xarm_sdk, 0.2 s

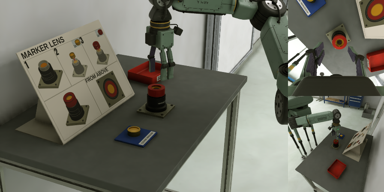R 687 5 148, 0 0 -100, 92 -38 0, 72. Camera -95 1256 727, 51 -76 -41, -83 -56 0
arm.set_servo_cartesian([686.6, 4.5, 147.8, -179.8, 0.1, 67.5])
arm.set_gripper_position(508)

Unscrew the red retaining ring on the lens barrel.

arm.set_servo_cartesian([694.4, 1.3, 129.8, -179.9, 0.0, 67.6])
